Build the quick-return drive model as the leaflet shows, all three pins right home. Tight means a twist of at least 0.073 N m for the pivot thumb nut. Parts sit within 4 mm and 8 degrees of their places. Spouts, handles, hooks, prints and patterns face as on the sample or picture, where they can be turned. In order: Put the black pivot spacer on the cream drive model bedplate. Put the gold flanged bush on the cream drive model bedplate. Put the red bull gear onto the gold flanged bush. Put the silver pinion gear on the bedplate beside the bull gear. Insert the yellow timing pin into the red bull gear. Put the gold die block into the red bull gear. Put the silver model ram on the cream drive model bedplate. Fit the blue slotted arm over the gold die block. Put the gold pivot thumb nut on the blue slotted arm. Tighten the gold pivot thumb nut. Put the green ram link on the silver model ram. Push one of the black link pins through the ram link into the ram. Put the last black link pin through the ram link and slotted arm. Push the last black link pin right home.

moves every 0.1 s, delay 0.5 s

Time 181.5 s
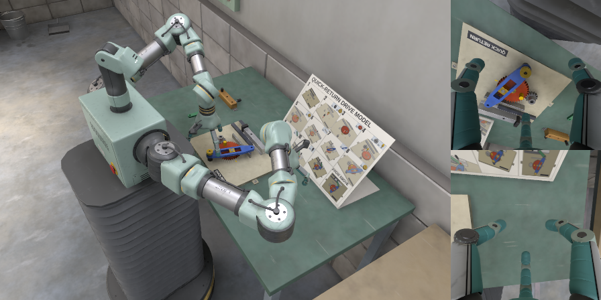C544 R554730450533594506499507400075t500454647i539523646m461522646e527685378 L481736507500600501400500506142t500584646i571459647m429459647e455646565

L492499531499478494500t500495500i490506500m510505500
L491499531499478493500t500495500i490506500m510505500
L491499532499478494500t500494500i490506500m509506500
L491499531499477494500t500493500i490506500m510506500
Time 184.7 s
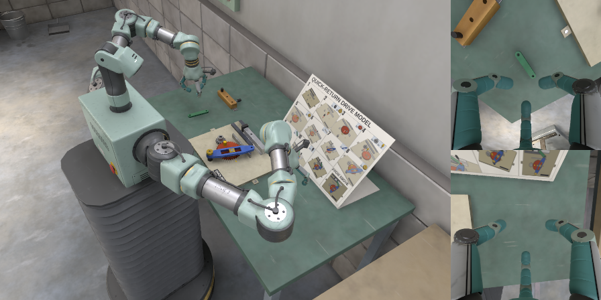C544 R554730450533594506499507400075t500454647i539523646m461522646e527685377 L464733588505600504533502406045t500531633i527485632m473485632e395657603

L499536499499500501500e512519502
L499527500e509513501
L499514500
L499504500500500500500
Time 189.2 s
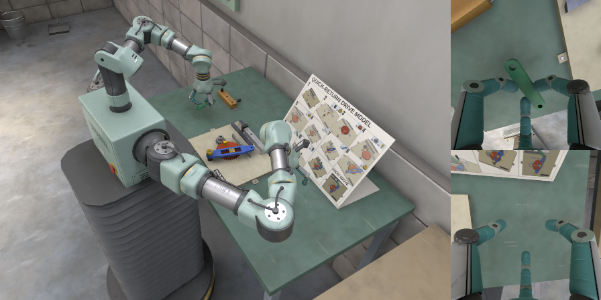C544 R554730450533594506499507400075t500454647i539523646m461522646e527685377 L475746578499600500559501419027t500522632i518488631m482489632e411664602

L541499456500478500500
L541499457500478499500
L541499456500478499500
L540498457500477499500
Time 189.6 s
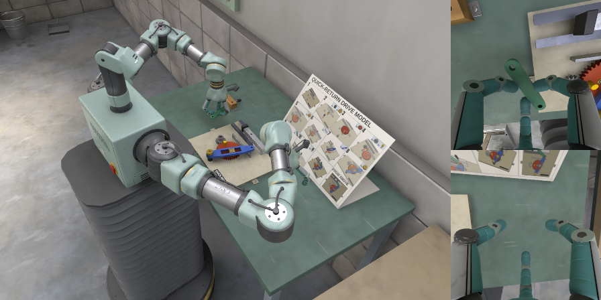C544 R554730450533594506499507400075t500454647i539523646m461522646e527685377 L489746564499600500577501436027t500522632i518488631m482489632e429665595

L539499458500478500500
L536502461500479500500
L528507469500484499500
L518512479500489499500
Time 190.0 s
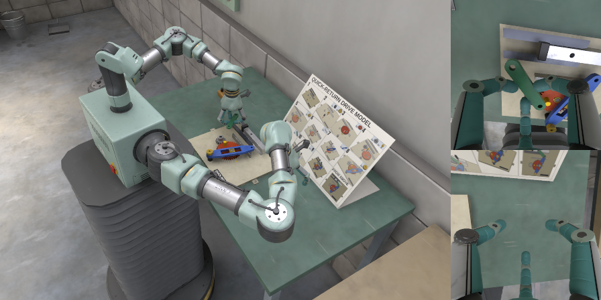C544 R554730450533594506499507400075t500454647i539523646m461522646e527685377 L504746548499600500591501460027t500522632i518488631m482489632e446667584

L509517489
L503519496500497499500
L500514499
L499507500
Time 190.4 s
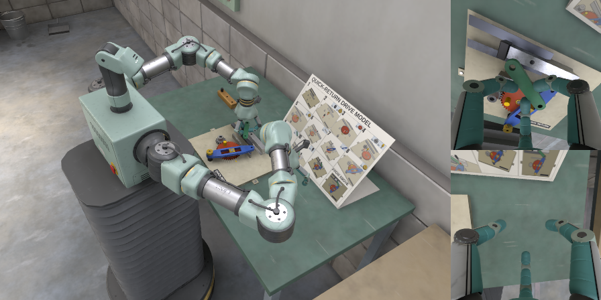C544 R554730450533594506499507400075t500454647i539523646m461522646e527685378 L520746531498600500599502489027t500522632i518488631m482489632e460671569

Li498503499m503502499
hold
hold
hold
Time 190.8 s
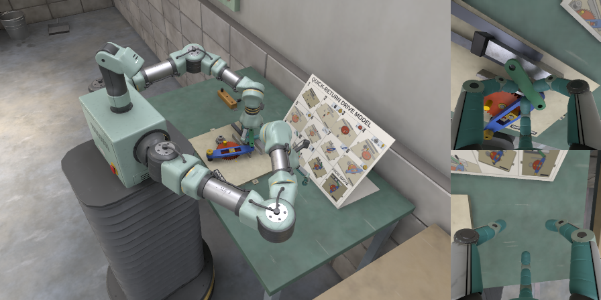C544 R554730450533594506499507400075t500454647i539523646m461522646e527685378 L523753527499600500600501497027t500522632i518488631m482489632e465675563

hold
hold
hold
L498501499499500500500
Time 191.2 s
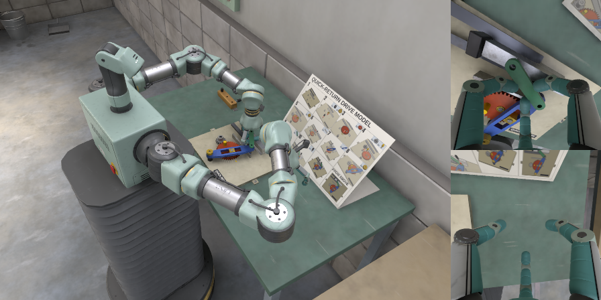C544 R554730450533594506499507400075t500454647i539523646m461522646e527685378 L524754527499600500600501497026t500522632i518489632m483488632e465677563

L499503498498500501500
hold
Lm502503498
hold
L498499500
hold
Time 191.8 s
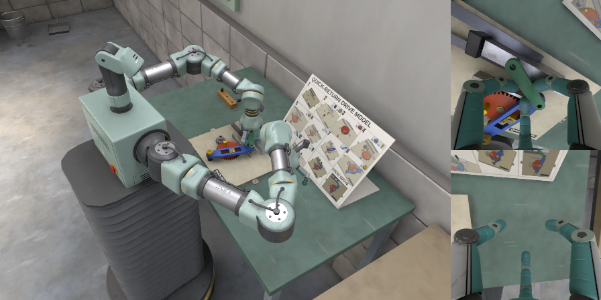C544 R554730450533594506499507400075t500454647i539523646m461522646e527685378 L524754527499600500600501497026t500522632i518489632m483488632e465677563

Lt500498499i498502499m501503499
Lt500499500i499501500m500501500
Lt500501500i501500500m499500500
Lt500502500i502499500m498499500
Lt500504500i504498500m497498500
Lt500505500i504498500m496497500
Lt500505500i505498500m495498500
Lm496499501
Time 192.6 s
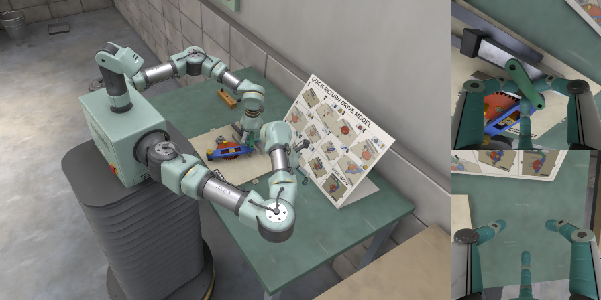C544 R554730450533594506499507400075t500454647i539523646m461522646e527685378 L524755526498600498600502497026t500522633i518488632m483488632e466678562

Lt500503501i502500501m497500501
Li501500501
hold
Lm499500500
hold
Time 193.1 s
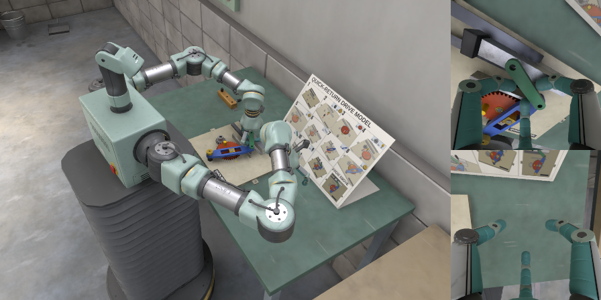C544 R554730450533594506499507400075t500454647i539523646m461522646e527685378 L524755527498600498600502497034t500526632i521487632m480486632e466678562

hold
L498488500
L498475500t500500501
L499461500t500499500
L498455500
L498458500
L498466500
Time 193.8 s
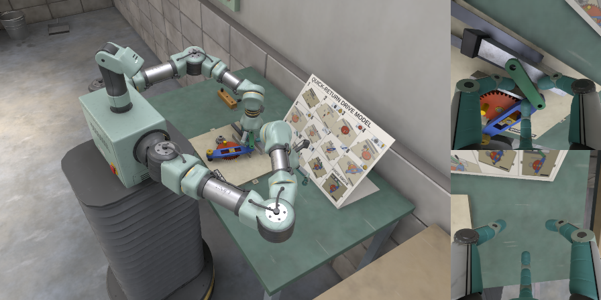C544 R554730450533594506499507400075t500454647i539523646m461522646e527685378 L524755526498600498600502497040t500529633i524486633m476486632e466678562

L498479500
hold
hold
hold
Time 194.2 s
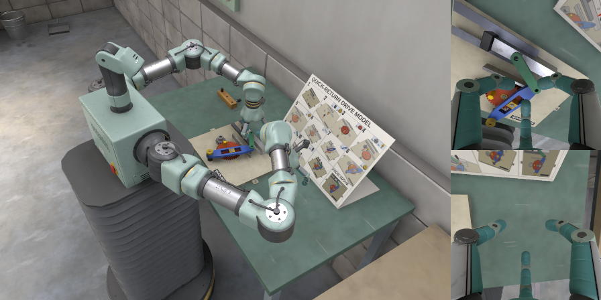C544 R554730450533594506499507400075t500454647i539523646m461522646e527685378 L524742527499600498600501497040t500529633i524486633m476486632e465671563

hold
Lt500506505i506497505m494497505
Lt500519512i520489514m480489514
Lt500541515i532482515m468482515
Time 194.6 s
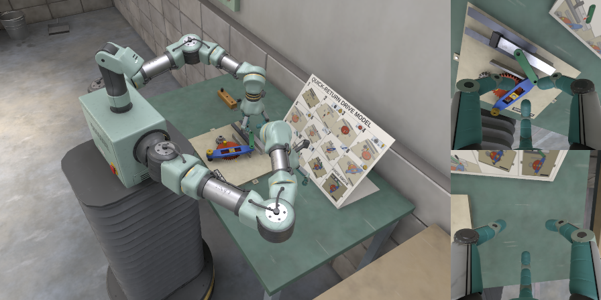C544 R554730450533594506499507400075t500454647i539523646m461522646e527685378 L524736526498600498600502497040t500529633i524486633m476486632e464665562

Lt500544509i537479509m463479509
Lt500532502i526485502
Lt500517498i518490498m482490498
hold
Lt500503499
L498498501t500495500i497501500m504502500
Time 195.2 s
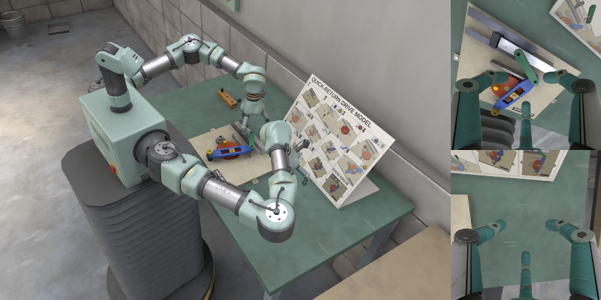C544 R554730450533594506499507400075t500454647i539523646m461522646e527685378 L524736526498600498600502497079t500548645i541476646m459476645e464665562

L497492506500500498500t500487500i490505500m511506500
L494486512501500496500
L491486522502500493500t500490499i491505499m509505499
L487491531504500490500t500494499i492505499m510505499
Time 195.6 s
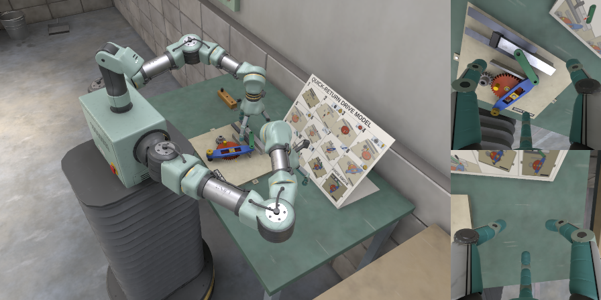C544 R554730450533594506499507400075t500454647i539523646m461522646e527685378 L524736526498600498600502497142t500581647i570460647m430460647e464665562

L485496537505500488500t500495500i491505500m510506500
L484498539505500488500t500495500i490506500m511506500
L485499539505500488500t500494500i490506500m511506500
L485499539505500489500t500493500i490506500m511506500
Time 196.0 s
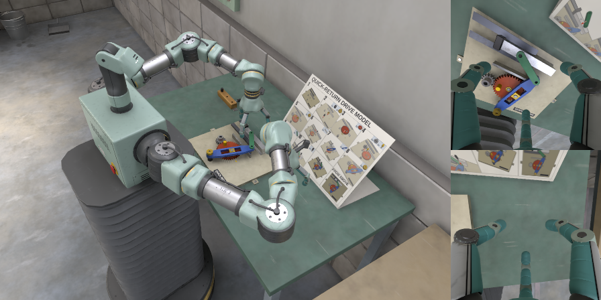C544 R554730450533594506499507400075t500454647i539523646m461522646e527685378 L523733529501600499600499497124t500570647i561464647m440465647e462664564

L485499539504500490500t500492500i490506500m511506500
L485499539504500491500t500492500i490506500m511506500
L486499539504500493500t500491500i490506500m510506500
L486499539504500494500t500491500i490506500m510506500
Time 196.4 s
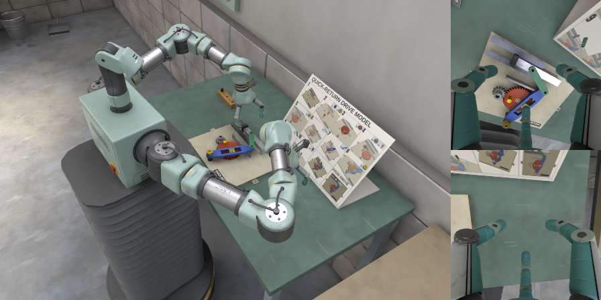C544 R554730450533594506499507400075t500454647i539523646m461522646e527685378 L519732540513599504599487496105t500564647i552470647m450471646e453661576

L486499539504500496500t500490500i489506500m510506500
L485499539504499497500t500488500i489506500m510506500
L486499539504499498500t500488500i489506500m510506500
L486499539503499500500t500488500i494504500m504502500
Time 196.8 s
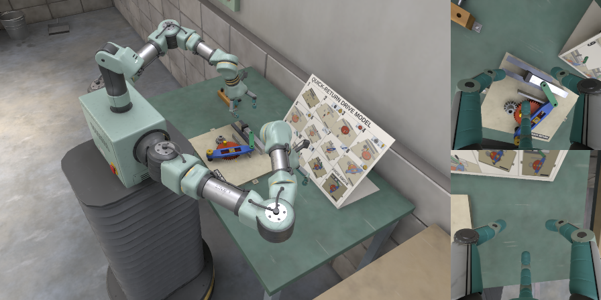C544 R554730450533594506499507400075t500454647i539523646m461522646e527685378 L515732556527596510596473495077t500553647i539478647m464479646e441661586

L486499539503500501500t500487500i495503500m504502500
L486498539502500502500t500487500i496502500m502501500
L486499539501500502500t500498499i494503498m505503498
L486499539500499503500t500497500i498501500m501501500
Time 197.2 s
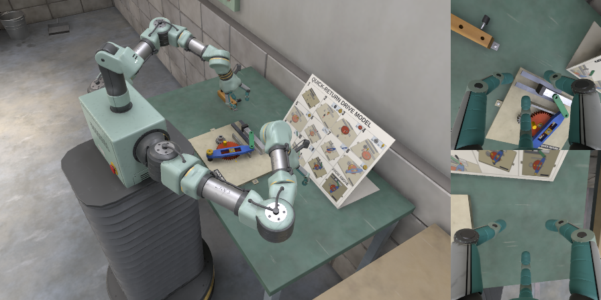C544 R554730450533594506499507400075t500454647i539523646m461522646e527685377 L510732570532594514595469494051t500540647i527484647m475486647e431662593

L487499540500499504500t500497499i497502499m503502499
L487498540499500505500t500492498i494504498m505503498
L487498540497500506500t500499500i500501500m501500500
L487498540496500507500t500500501i502499501m498499501
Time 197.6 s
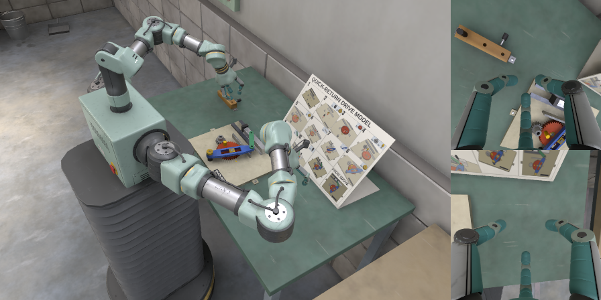C544 R554730450533594506499507400075t500454647i539523646m461522646e527685377 L506732583531594517595470493034t500527647i521488647m480488647e423662597

L487499540495500508500m496498502
L487499539495500508500
L487499539495500509500
L487499538494500509500i501499500
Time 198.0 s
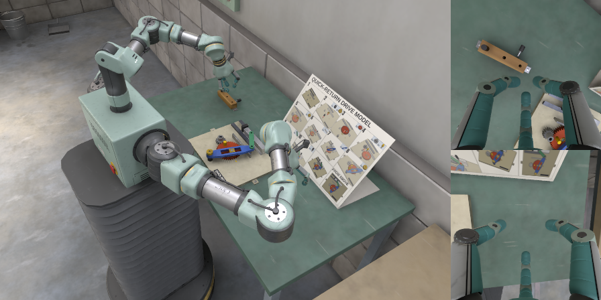C544 R554730450533594506499507400075t500454647i539523646m461522646e527685377 L502732599526595516597475494022t500521645i516491645m484491645e418663600

L489504534494500509500
L491510529495500508500
L493519520496500506500
L495526512497500505500
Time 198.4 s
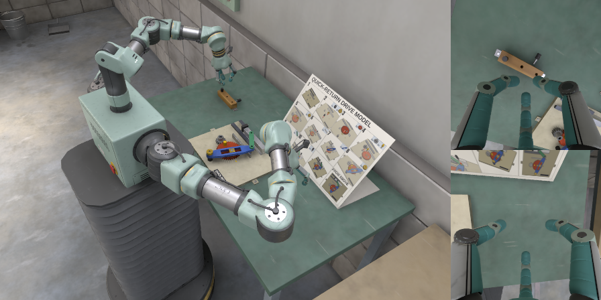C544 R554730450533594506499507400075t500454647i539523646m461522646e527685377 L497732613516598510599484495027t500522647i519490647m481489647e417664600

L497530505498500504500
L498529502498500503500
L498520500499500502500
hold
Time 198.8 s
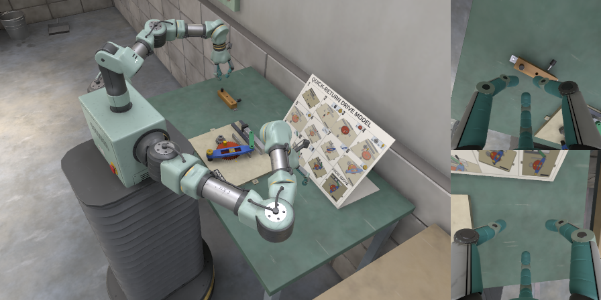C544 R554730450533594506499507400075t500454647i539523646m461522646e527685377 L494734625505600503600495496028t500522647i519489647m481489647e424666598

hold
hold
hold
hold
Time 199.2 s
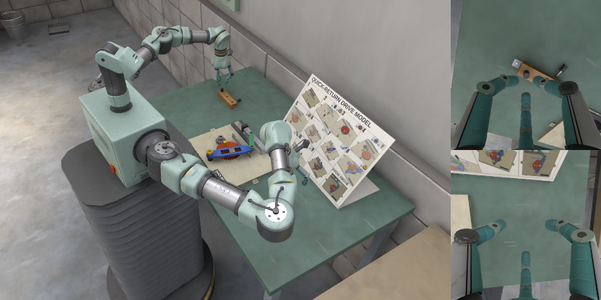C544 R554730450533594506499507400075t500454647i539523646m461522646e527685377 L493745627500600500600500496028t500522647i519489647m481489647e429673597

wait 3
L499508498
L499518498
L499524498
L499521499
L499513499
hold
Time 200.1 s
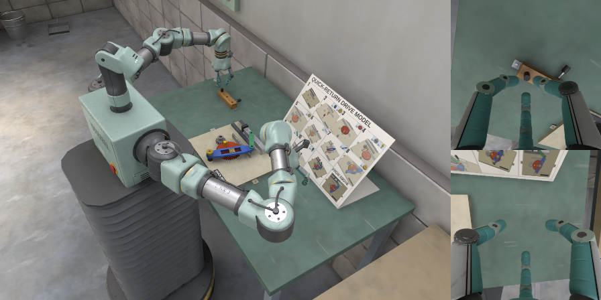C544 R554730450533594506499507400075t500454647i539523646m461522646e527685377 L493746627500600500600500496028t500522647i519489647m481489647e430675596

hold
Lt500495500i496502500m504502500
Lt500494500
Li496503500m505503500
